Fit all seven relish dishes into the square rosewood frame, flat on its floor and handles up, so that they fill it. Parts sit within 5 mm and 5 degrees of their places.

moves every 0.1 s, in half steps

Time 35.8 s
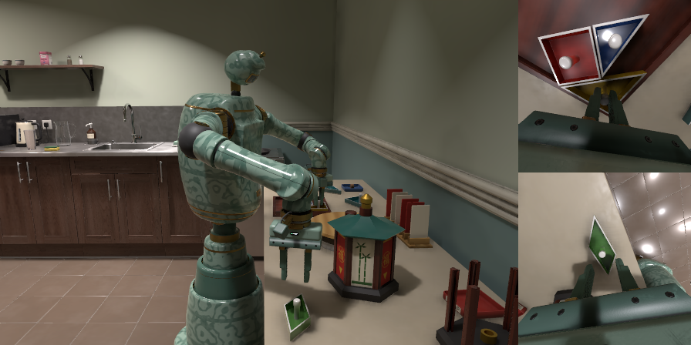C511 R519601445500600500403500524040e460526483 L561616639500600499594501534015e555556712

L500502500
hold
hold
L500498500
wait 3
R500508500500502500500 L499500501500500500525
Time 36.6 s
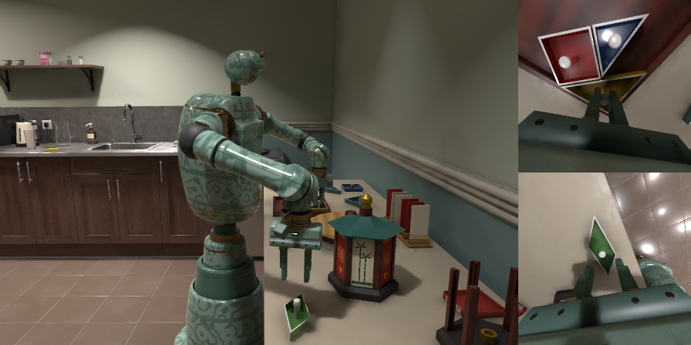C511 R519601445500600500403500524040e460526483 L562616639500600499594501534015e555556712

R501520501500506500500
R501528501500506500500 L500498500
R499526501500504500500 L500494500
R499518501 L497488500
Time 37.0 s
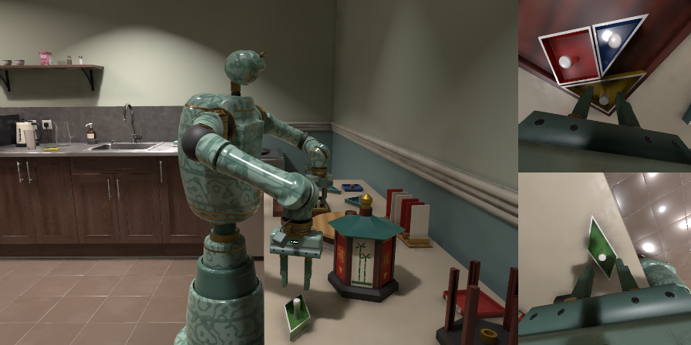C511 R519607445500600500404500527040e461528483 L562616639500600499594501534040e555556712

R500508500 L499480501
R500502500 L503460503500496500500
L509442505501490499500
L526442519503476500500
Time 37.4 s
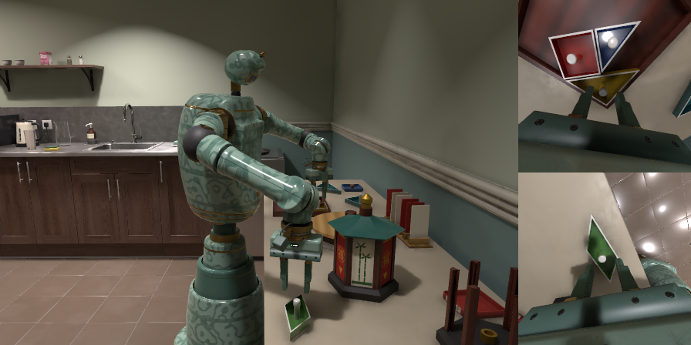C511 R519608445500600500404500527040e462528483 L562607640500600499593500537040e556552713

L548456533503464500500
L569470543500452500500
L576482547500444500500
L575492549500442500500
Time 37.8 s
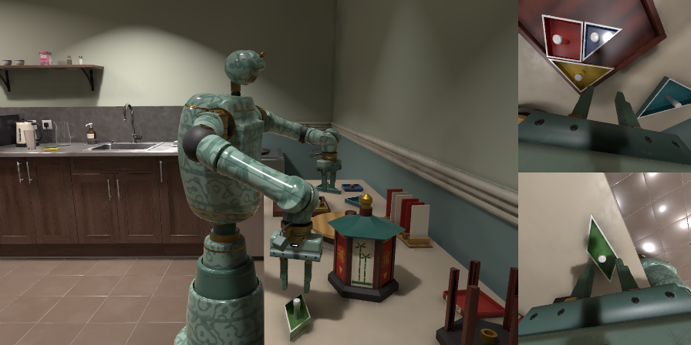C511 R519608446500600500404500527040e462528483 L576600648500600500575500566040e555547718

L573498547501440499500
L570500545501440499500
L569502543501442499500
L570502545501444499500
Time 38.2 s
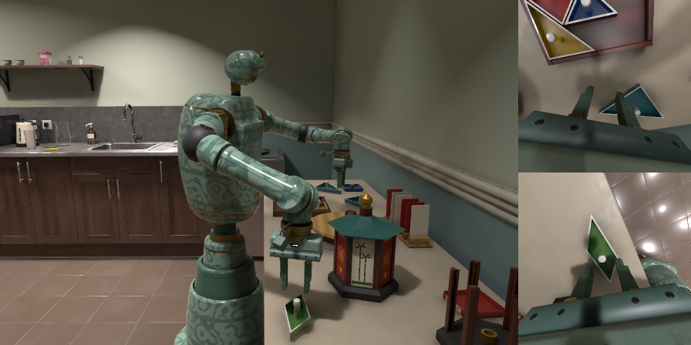C511 R519608445500600500404500527040e462528483 L591600658499600500539500592040e553547721

L573504545500442497500
L577506546500440497500
L579512550500442500500
L572516546500452500500
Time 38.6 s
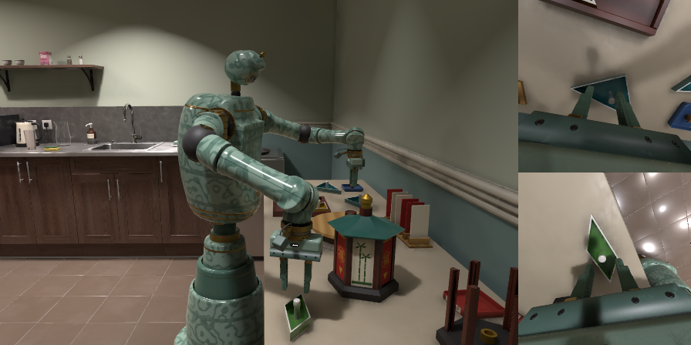C511 R519608445500600500404500527040e462528483 L608602669499600500496500600040e555547719

L560522538500464497500
L538526521501478496500
L516526509501488499500
L504518501
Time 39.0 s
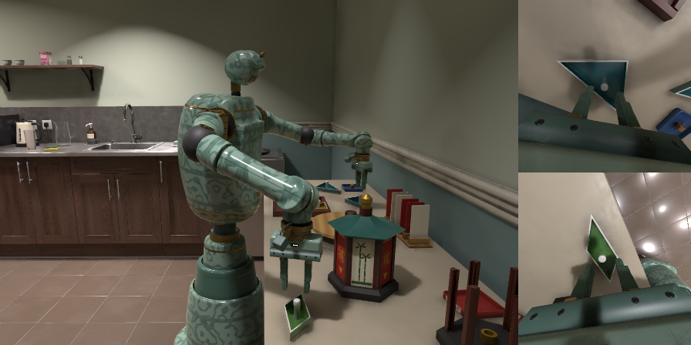C511 R519608445500600500404500527040e462528483 L616608675499600500476500597040e556549715

L500510500
hold
hold
hold
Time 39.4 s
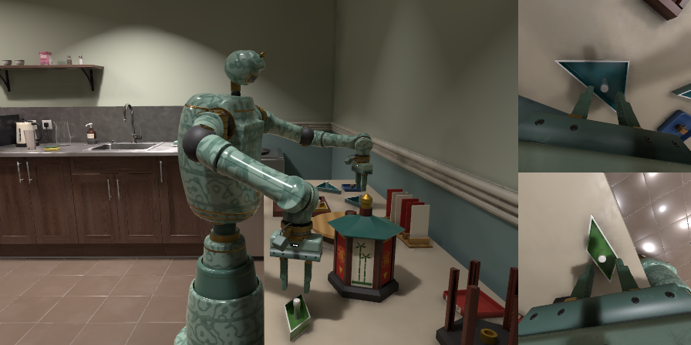C511 R519608445500600500404500527040e462528483 L616609675499600500476500597040e556550715

R503510494 L500510497501500499500
R504522490 L498522496
R502532491 L498532496
R501536496 L499536499
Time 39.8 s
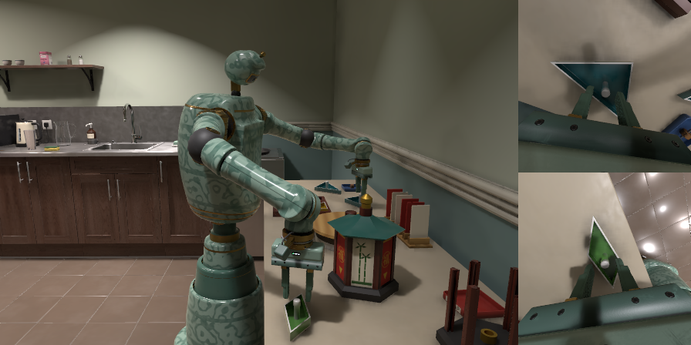C511 R520613444500600500404500527040e465530483 L616615674500600501476499597040e556552714

R499534499 L500534500
R500528500 L499526501
R500518500 L499516501
R499508501 L500508500
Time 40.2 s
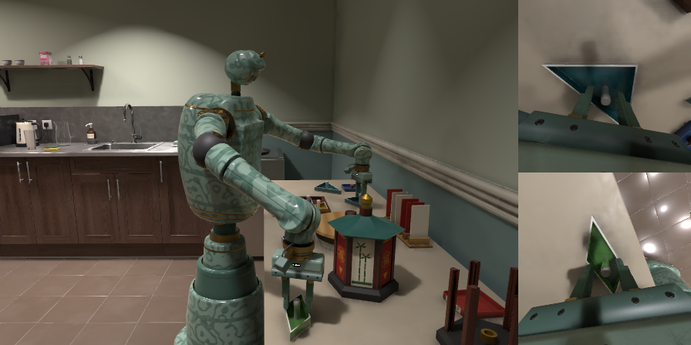C511 R520619444500600500404500527040e468533484 L616620674500600501476500597040e555555712

hold
hold
R500500500500500500460 L500500500499500499460
hold
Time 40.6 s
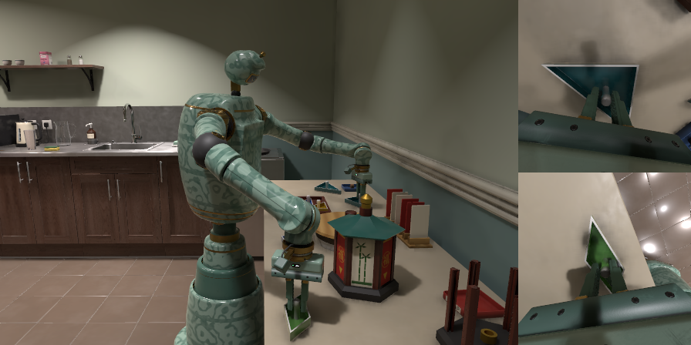C511 R520619444500600500404500528015e468533484 L617620674501600500476500597015e555555712

L499500501500500500500
hold
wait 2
R500486500 L497488500
R499470501 L497472500
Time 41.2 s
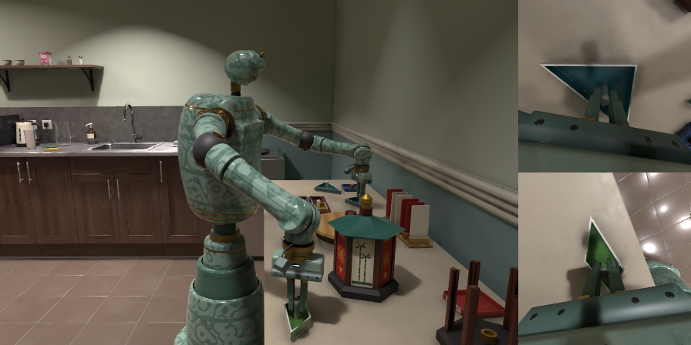C511 R520618444500600500404500527015e467532484 L616619674500600500476500597015e555555713

R497444503 L499444499
R497422506 L496424499500502500500
R500406521500502500500 L487424494500508500500
R501402541 L478436488500518503500
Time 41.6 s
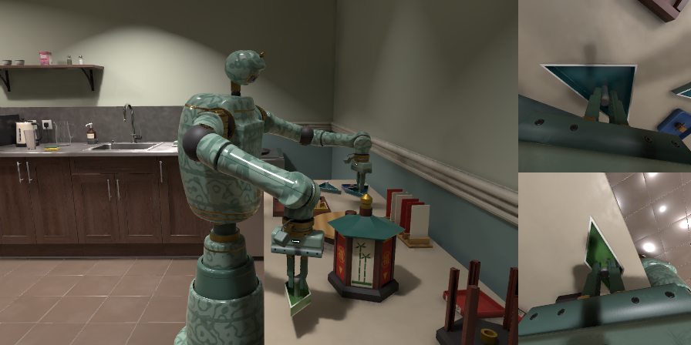C511 R520603446500600500404500528015e461527483 L615606673501600500478500598015e556548716

R501416571500504500500 L475452486500536503500
R500440595501506501500 L478464485500552500500
R501466612501506501500 L478472485500560500500
R504486620501506501500 L478476485500562500500
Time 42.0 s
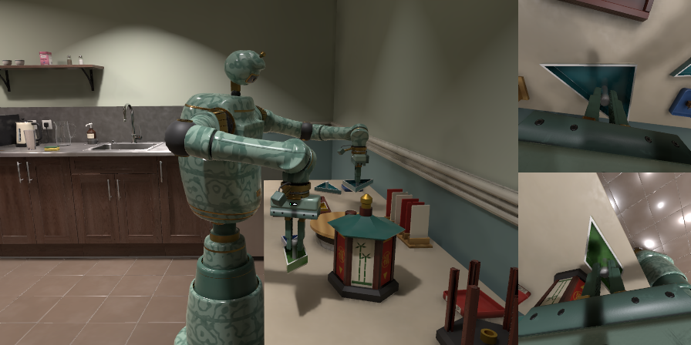C511 R520589464500600499405500531015e450525483 L610597670500600501514499599015e556543719

R513496623503508500500 L477480487499560501500
R524500619503508500500 L478482485499558501500
R538500618500508500500 L478484485500560500500
R547500615500508500500e562490494 L477486487500560500500
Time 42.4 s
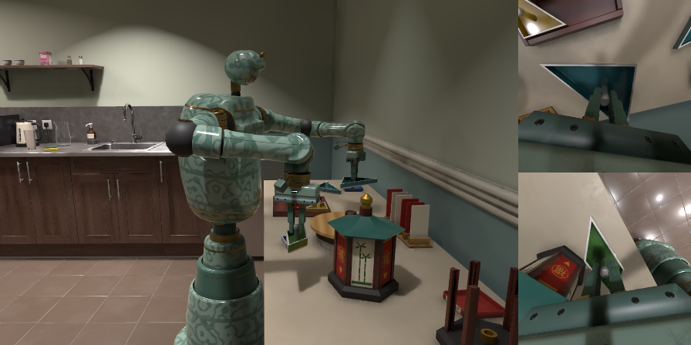C511 R525589490500600499407500537015e453525483 L606594667500600500556500583015e556540720

R554502614503508500500e573486496 L475486486501560501500
R556500608503506500500 L475486483500560500500
R559500602501506499500 L474488481500560500500
R561500599501506499500 L471486482499558501500
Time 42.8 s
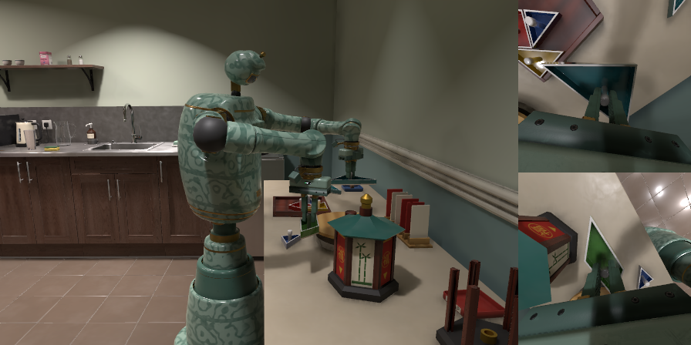C511 R536589513500600499409500542015e471522484 L600591663501600501587499549015e556537721

R554500584501504499500 L474488484499546501500
R546500566500504500500 L478490488500532500500
R530498544 L487494494500516500500
R518500527
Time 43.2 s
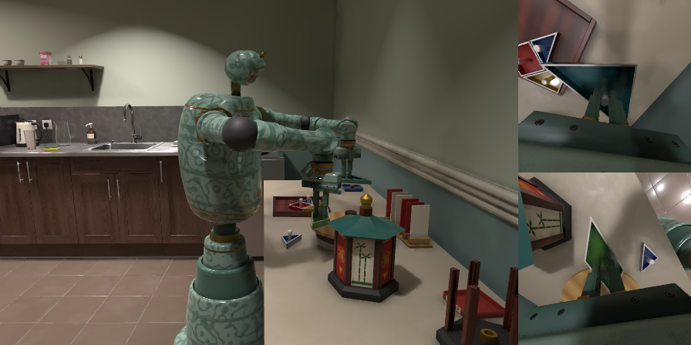C511 R546589528499600499411500545015e487522488 L596589660501600500597499525015e556535722

R508500512
R502498504
hold
hold
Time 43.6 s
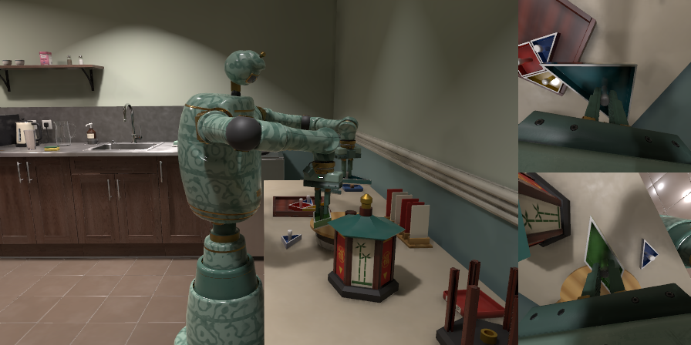C511 R547589530499600500410500545015e488523489 L596589660500600500597500525015e556535722

B499503505
B494510518
L497498503500500500500 B488519536
B483527551
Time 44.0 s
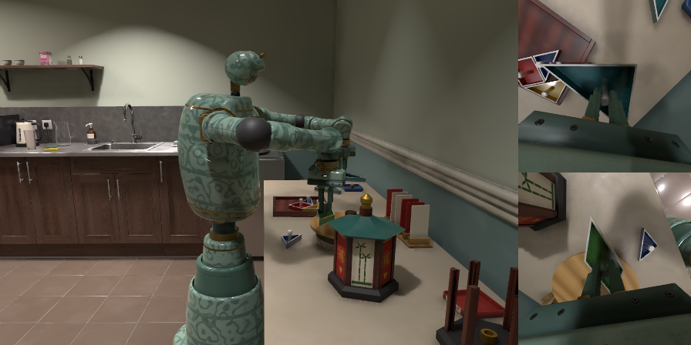C511 R552590542499600500407499538015e494523495 L591589676500600501595500532015e549535731

L498498509 B481531558
B481531559
B483527551
B488519536
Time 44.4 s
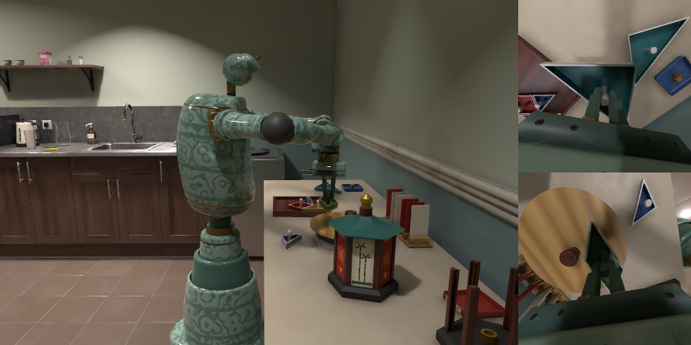C511 R560589573500600499402500522015e511523517 L576590712500600500588500548015e525535759

B494510517
hold
hold
hold
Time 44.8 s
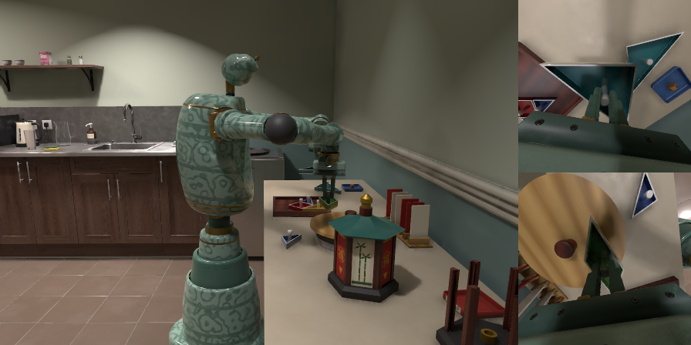C511 R560590575499600500402500521015e513523521 L574589714500600500587500549015e520535764

hold
L490498493500504500500
L479500478500512500500
L463502458500526500500
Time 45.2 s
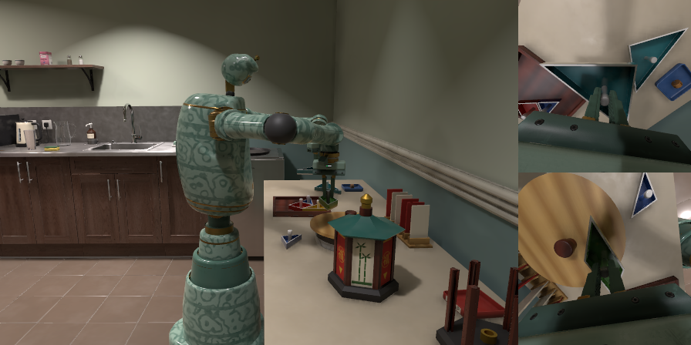C511 R560589576500600499402500521015e514523521 L571590711500600500590499543015e520535764

L448504442499538501500
L436506431499550501500
L434506427499558501500
L437504429500560500500
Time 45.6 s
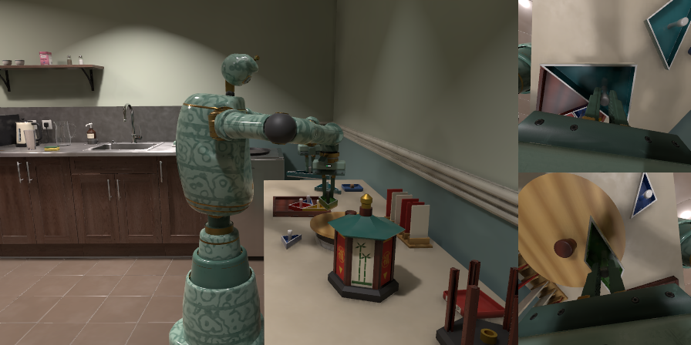C511 R560589576500600499402500521015e514523521 L558591696500600500600500505015e523536761

L440504432500562500500
L440504435499562501500
L440504435499562501500
L442504436500560500500
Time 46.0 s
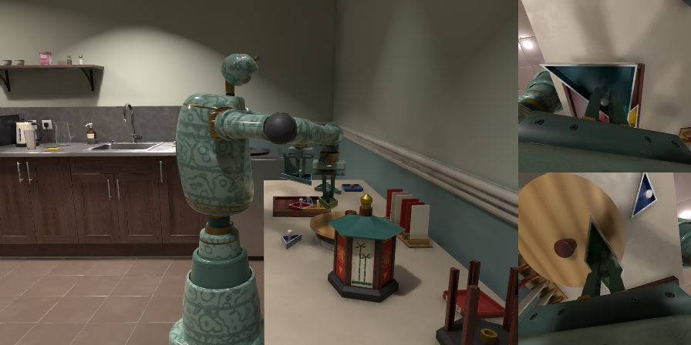C511 R560589576500600499402500521015e514523521 L546593682500600500591500459015e529537754

L440506435501562501500
L437508429500562503500
L436510428499560501500
L439514431500552500500
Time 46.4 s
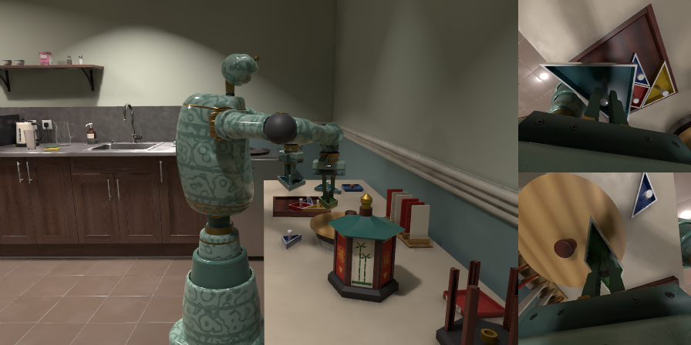C511 R560589576500600499402500521015e514523521 L532595666500600500564500423015e538537741

L445518439500542500500e526522429
L463524461499528501500e512526454
L482526481499514501500
L494518495
